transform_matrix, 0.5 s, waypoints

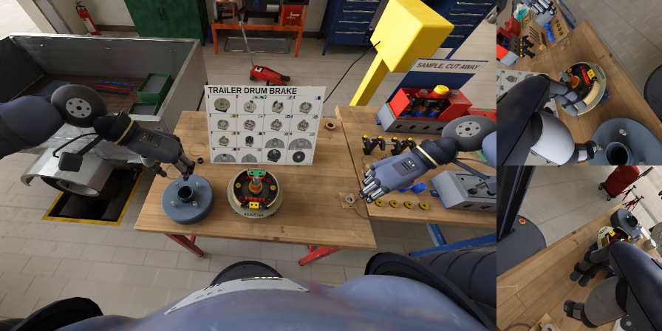R 290 -380 1033, 0 0 -100, -18 98 0, 25, tips 15 26 125, 23 66 125, 6 67 126, -10 40 66, -21 39 60. L 390 150 1093, 0 0 -100, 17 98 0, 43, tips 15 -18 124, 23 -76 125, 7 -76 126, -10 -40 66, -22 -40 59. Base. Head -7 56. Camera 120 -9 1499, 55 -7 -83, -13 -99 0
right matrix: -0.984 -0.177 0.002 0.290 -0.177 0.984 0.002 -0.380 -0.002 0.001 -1.000 1.033; gripper: 0.025; thumb: 0.015 0.026 0.125; index: 0.023 0.066 0.125; middle: 0.006 0.067 0.126; ring: -0.010 0.040 0.066; little: -0.021 0.039 0.060
left matrix: -0.985 0.175 0.000 0.390 0.175 0.985 0.002 0.150 0.000 0.002 -1.000 1.093; gripper: 0.043; thumb: 0.015 -0.018 0.124; index: 0.023 -0.076 0.125; middle: 0.007 -0.076 0.126; ring: -0.010 -0.040 0.066; little: -0.022 -0.040 0.059
base: 0.000 0.000 0.000
head: -0.126 0.978

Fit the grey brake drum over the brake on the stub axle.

right matrix: -0.984 -0.177 0.001 0.289 -0.177 0.984 0.002 -0.380 -0.002 0.001 -1.000 0.933; middle: 0.006 0.066 0.126; ring: -0.010 0.041 0.066
left matrix: -0.985 0.175 0.000 0.390 0.175 0.985 0.002 0.150 0.001 0.001 -1.000 0.993; index: 0.024 -0.076 0.125
head: -0.125 0.978
